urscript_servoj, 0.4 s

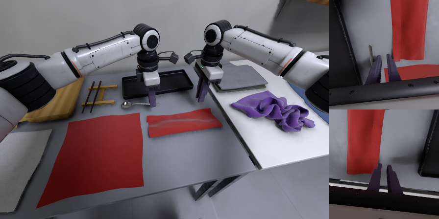R joints 86 22 -82 64 84 -94 -60, 582 -156 63, 0 1 -100, 98 19 0, 16. L joints 85 11 -82 65 82 -94 -23, 554 52 62, 1 0 -100, -97 -24 -1, 16. Torso joints 280. Base. Head 0 48. Camera 149 0 467, 67 0 -74, 0 -100 0
servoj([1.4943, 0.3850, -1.4317, 1.1124, 1.4630, -1.6361, -1.0398]) # right
rq_move(223) # right
servoj([1.4868, 0.1881, -1.4340, 1.1262, 1.4395, -1.6406, -0.4043]) # left
rq_move(223) # left
set_torso([0.280])
set_base([0.000, 0.000, 0.0000])
set_head([-0.0010, 0.8386])

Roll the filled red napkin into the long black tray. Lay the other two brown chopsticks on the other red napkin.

servoj([1.4886, 0.4003, -1.4280, 1.1727, 1.4627, -1.6410, -0.9954]) # right
rq_move(143) # right
servoj([1.4913, 0.2930, -1.4061, 1.1536, 1.4238, -1.6549, -0.2602]) # left
rq_move(137) # left
set_base([0.000, 0.000, 0.0004])
